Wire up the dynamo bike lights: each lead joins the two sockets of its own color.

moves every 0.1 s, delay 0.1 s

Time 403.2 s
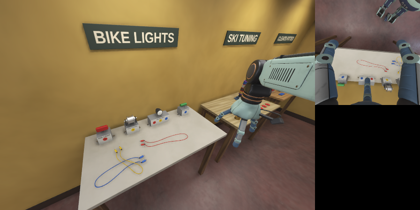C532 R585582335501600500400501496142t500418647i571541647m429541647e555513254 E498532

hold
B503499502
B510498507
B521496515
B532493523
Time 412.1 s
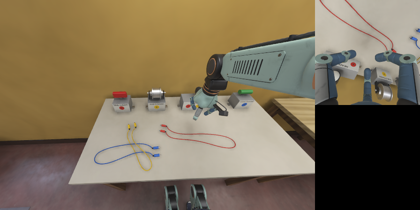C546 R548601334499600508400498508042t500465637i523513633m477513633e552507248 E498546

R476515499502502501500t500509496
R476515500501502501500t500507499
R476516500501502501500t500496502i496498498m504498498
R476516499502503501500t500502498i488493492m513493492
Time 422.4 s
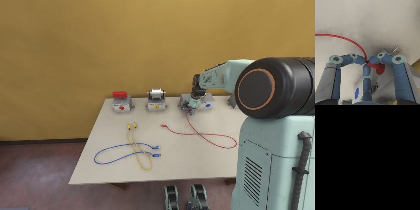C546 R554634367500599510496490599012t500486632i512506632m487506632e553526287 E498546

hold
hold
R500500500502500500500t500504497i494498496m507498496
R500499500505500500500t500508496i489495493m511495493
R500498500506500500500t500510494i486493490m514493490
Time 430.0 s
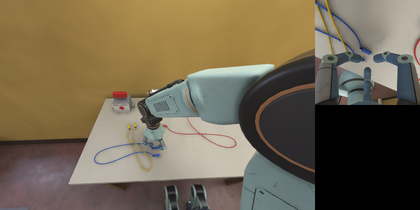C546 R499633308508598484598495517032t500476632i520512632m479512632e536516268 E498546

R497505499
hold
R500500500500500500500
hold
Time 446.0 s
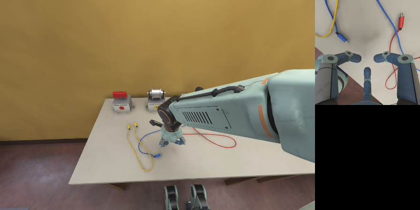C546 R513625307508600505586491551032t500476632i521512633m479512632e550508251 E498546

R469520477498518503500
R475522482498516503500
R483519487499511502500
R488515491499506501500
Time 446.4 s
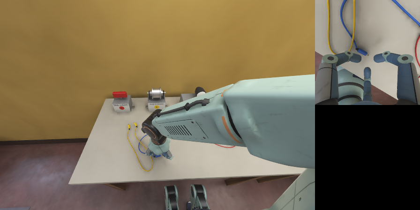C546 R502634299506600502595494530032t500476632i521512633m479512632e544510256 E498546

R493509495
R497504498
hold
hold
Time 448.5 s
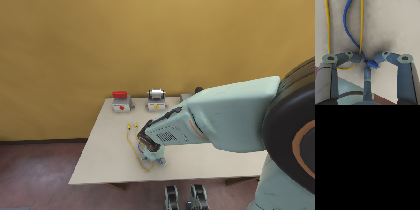C546 R498643298505600502596495529032t500476631i521512633m479512632e538513262 E498546

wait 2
Rt500499501
hold
Rt500500501i499499500m501500500
Rt500511501i490494500m509495500
R500501500t500502500i497498499m503499499
Rt500504500i496498500m504498500
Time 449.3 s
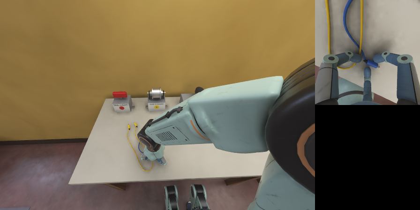C546 R498642298505600502596495529022t500481633i516510633m483510633e538513262 E498546

Rt500503500i496497500m504497500
Rt500503500i496498500m504498500
Rt500504500i497498500m504498500
Rt500499500m501500500
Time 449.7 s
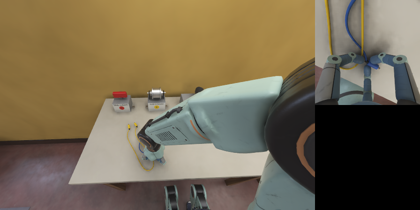C546 R498643298505600502596495529015t500484632i513507633m487508633e538513262 E498546

Rt500501499i497498498m503498498
Rt500501499i496498498m503498498
hold
hold
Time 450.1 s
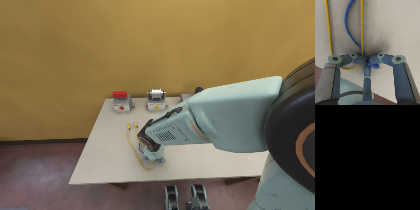C546 R498643298505600502596495529013t500485631i512506632m487506633e538513262 E498546

hold
Rm504499498
hold
hold
hold
Rt500501500
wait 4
R500495500
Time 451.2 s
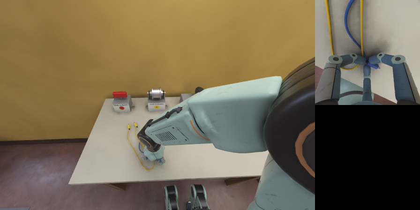C546 R498643298505600502596495529012t500486631i512506633m487506633e538513262 E498546

R502488500
R510481503500498500500
R521478507500495500500
R534480511500492500500
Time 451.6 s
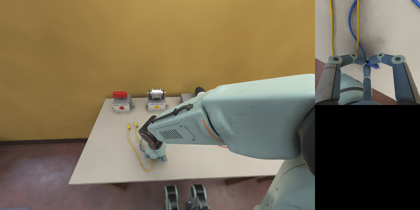C546 R503635299504600502595495532012t500486631i512506633m487506633e544510257 E498546

R544485514500489499500
R549489517500488499500
R553491518501487499500
R554494518501487499500
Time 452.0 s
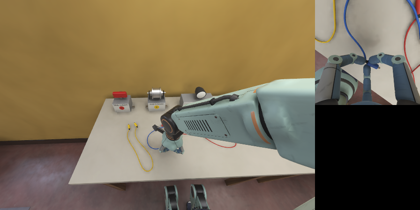C546 R523630306504600503588495548012t500486631i512506633m487506633e551508249 E498546

R555495518501486498500
R554496518500486498500
R555496519500487498500
R556497519501487498500
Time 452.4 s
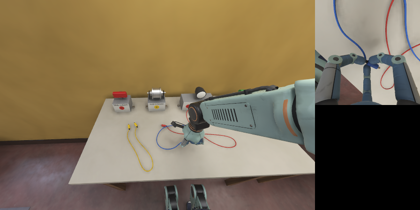C546 R547628313504600504576494564012t500486631i512506633m487506633e552507247 E498546

R557498518501486499500
R556499518501486499500
R556500519501487498500
R555501518501487498500
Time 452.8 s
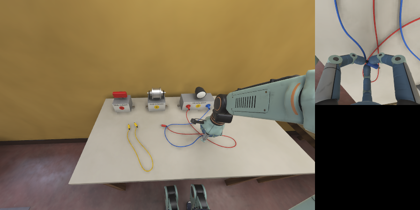C546 R571627321503600506562493578012t500486631i512506633m487506633e553509253 E498546

R556502518501486498500
R555503518501487498500
R555503519500487499500
R556504519500486499500
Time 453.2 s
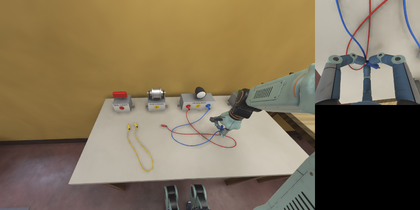C546 R594628329503600507545492589012t500486631i512506633m487506633e560513264 E498546

R555504518501487499500
R556504518501487499500
R556503518501486498500
R554503518501486498500
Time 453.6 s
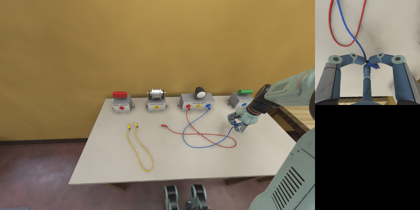C546 R618629337502600508526491596012t500486631i512506633m487506633e572520275 E498546

R554504519501487499500
R553504521501487499500
R550504524501487499500
R546505529501487499500
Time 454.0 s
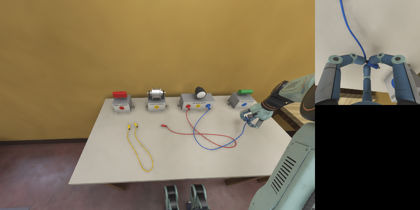C546 R641630346500600509506491599012t500486631i512506633m487506633e587531284 E498546

R540506534501489500500
R528506537501492500500
R516505537501496499500
R506503530
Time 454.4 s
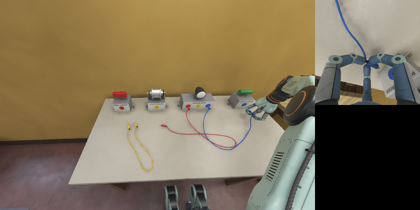C546 R654633361499600509493490599012t500486631i512506633m487506633e598549293 E498546

R501502521
R500502513
R500501506501500500500
R500500502
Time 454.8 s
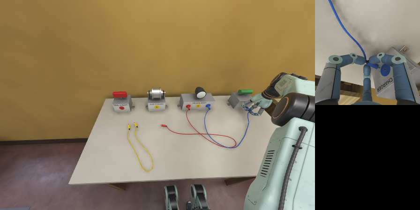C546 R655634367499599510493490599012t500486631i512506633m487506633e600554296 E498546

hold
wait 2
R499500502
R499500504
R499500505
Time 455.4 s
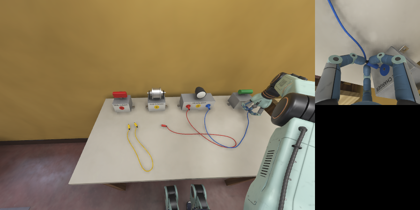C546 R654633368499599510493489599012t500486631i512506633m487506633e600555297 E498546

R499499505
R498499505
R499500505
R499500505
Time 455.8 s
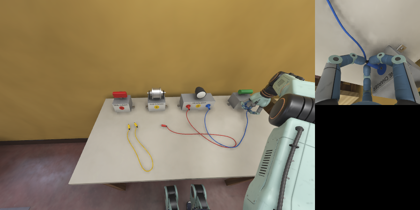C546 R654633370499599510493490599012t500486631i512506633m487506633e600557298 E498546

R500500504
R500500503
hold
hold
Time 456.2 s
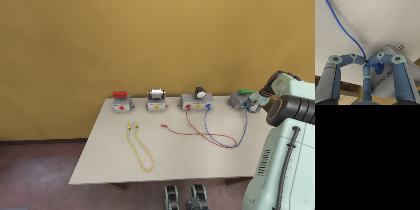C546 R654633371499599510493490599012t500485632i512505633m487505632e600558299 E498546

hold
hold
hold
R500499501502500500500t500504498i493498496m507498496
R500498501505501500500t500507496i488495492m512495492
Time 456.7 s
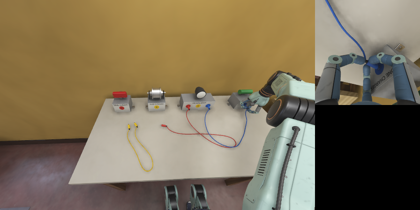C546 R654633371499599511493489599012t500485632i512505632m487505632e600558298 E498546

R500498500506501500500t500510494i485494489m515494489
R500498500505500500500i485494489m516494489
R500498501504500500500
Ri485494489
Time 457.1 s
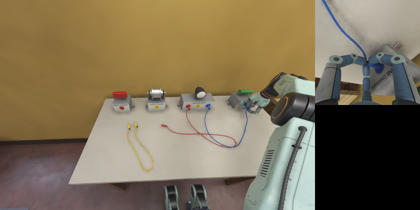C546 R654633371499598518494482598009t500488630i512504632m488503632e599553296 E498546

R500499503m515495489
R500499505
R499499506t500508496
R499500507
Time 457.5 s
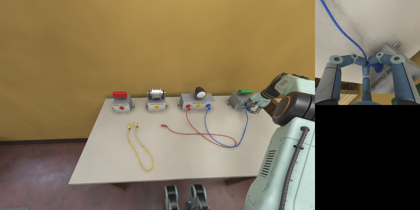C546 R654633372499598519494481598008t500488629i512503632m488502632e599553296 E498546

R500500508
R500500509
R499500510
R499499509
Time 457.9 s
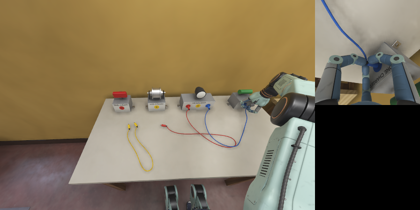C546 R654633374499598519494481598008t500488630i512503632m488502632e600555297 E498546

R499498510
R499499511
R498499512
R498499514
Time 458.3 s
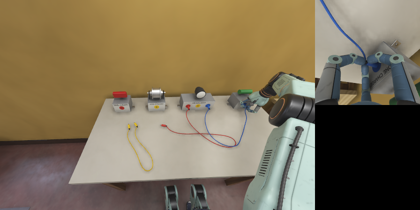C546 R654633375499598519494481598009t500485630i512501632m488500632e600556298 E498546

R498499515
R500502502500500500500
R500502501
hold
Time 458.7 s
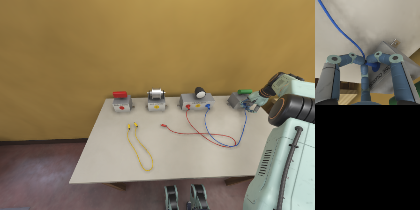C546 R654633374499598520495480598009t500486630i512501633m488500632e600555297 E498546

hold
hold
hold
Rt500509497i486497490m514499491
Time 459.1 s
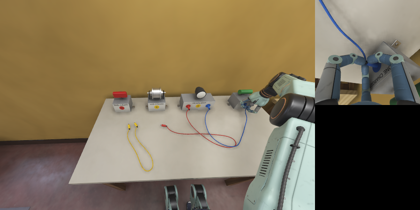C546 R654633374499598519495481598009t500486630i512501633m488500632e600555298 E498546

R500501502t500507497i488498491m512499492
R500501500t500507498i489499493m511500494
R500501499t500506498m510500494
R500501498t500505499
R500501498i490497493
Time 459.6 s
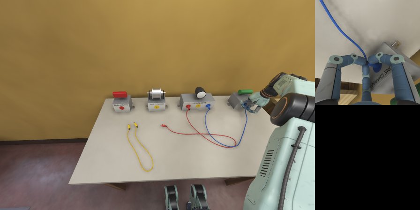C546 R654633373499598519495481598008t500488630i512504633m488503633e600554297 E498546

R500501498m510498494
Ri490496494
hold
hold
Rm509497494
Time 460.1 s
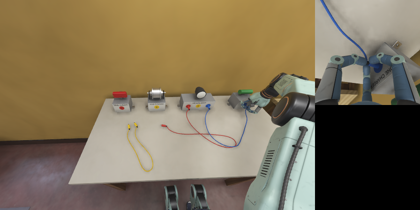C546 R654633372499598519495481598008t500489631i512505634m488504633e599554296 E498546

Rt500499500i495498496m505500496
Rt500494501i502502498m498503498
R500500499t500491502i505504499m495505499
R500500499t500492502i506504499m495505500
hold
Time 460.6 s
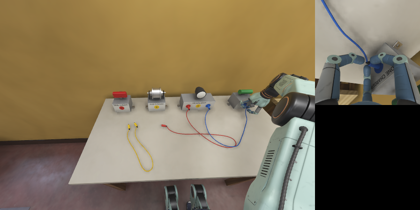C546 R654633372499598519495481598020t500481632i516509632m484509632e599554296 E498546

hold
Ri500501500
Ri500500501
R500500499
hold
R500499498
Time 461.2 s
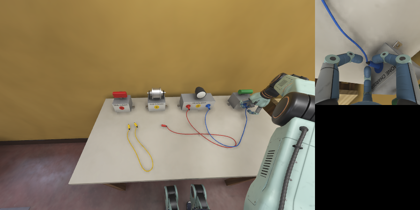C546 R654633372499598519495481598025t500480633i518510633m482510632e599553296 E498546

R500498498
hold
hold
R499490497t500498500i502501500m498501500
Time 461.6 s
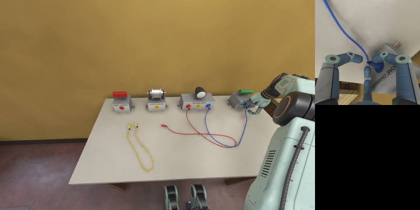C546 R654633371499598519495481598025t500480633i518510633m482510632e599553296 E498546

R494480494t500496500i503502500m497502500
R477475491t500497500
R457478489
R443483489
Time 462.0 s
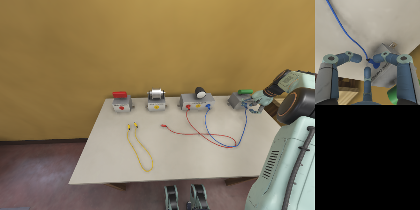C546 R647625368499598519495481598031t500476633i520512633m480512632e591541291 E498546

R438491489499500500500
R437497491
R435498492
R435499491
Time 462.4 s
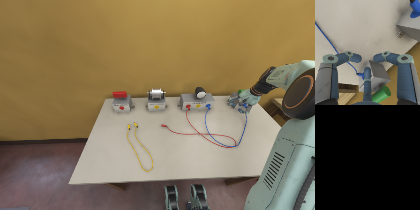C546 R620622364500598519495481598032t500476633i521512633m480512632e575527284 E498546

R435499491499499501500
R436499492
R436500492499498501500
R436500492499497501500
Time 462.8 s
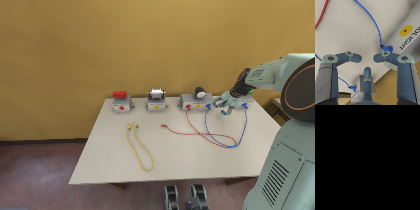C546 R592621360499598519494481598032t500476633i521512633m480512632e562519277 E498546

R436500492499497502500
R437500492499496502500
R436499491498495502500
R437499492498494502500
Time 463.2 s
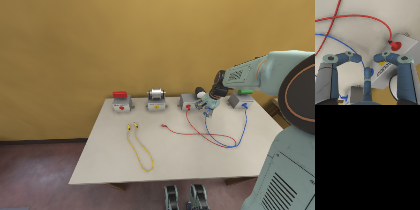C546 R564621357497598517489483598032t500476633i521512633m480512632e554516271 E498546

R437500492498494502500
R437500492498493502500
R436499492498492502500
R436499492497492502500
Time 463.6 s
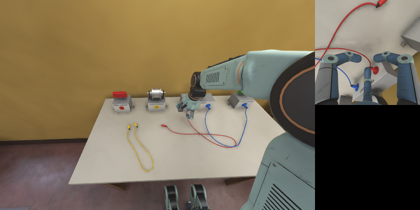C546 R536621353494599514479485597032t500476633i521512633m480512632e548515270 E498546

R437500492497491502500
R438502493497490502500
R438504493497490502500
R438507493497489502500
